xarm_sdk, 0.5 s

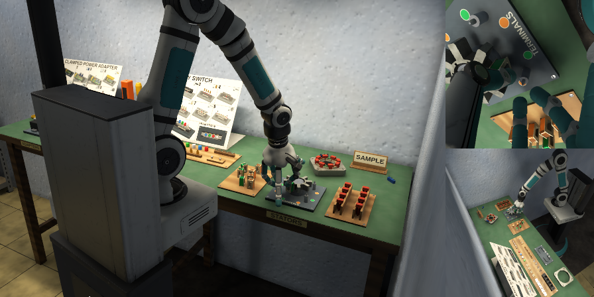R 472 -115 63, 23 0 -97, -16 99 -4, 25, tips 0 -20 146, 110 -36 132, 12 17 147, -12 17 147, -109 -35 133. Base. Camera -477 -632 644, 72 57 -40, 62 -78 0
arm.set_servo_cartesian([471.7, -114.9, 63.0, -177.7, 13.0, -170.1])
arm.set_gripper_position(136)
arm.move_thumb(0.0, -20.1, 146.3)
arm.move_index(109.9, -35.6, 132.0)
arm.move_middle(11.9, 16.9, 146.5)
arm.move_ring(-12.2, 17.4, 147.0)
arm.move_little(-108.7, -35.3, 133.0)
base.move(0.0, 0.0, 0.0)

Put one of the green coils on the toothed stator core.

arm.set_servo_cartesian([470.1, -114.1, 71.1, -177.7, 13.2, -170.1])
arm.set_gripper_position(142)
arm.move_thumb(0.0, -22.7, 147.1)
arm.move_index(113.1, -36.5, 128.7)
arm.move_middle(12.2, 17.1, 146.7)
arm.move_ring(-12.0, 17.3, 147.0)
arm.move_little(-113.1, -36.6, 128.5)
base.move(-0.1, -0.3, 0.0)
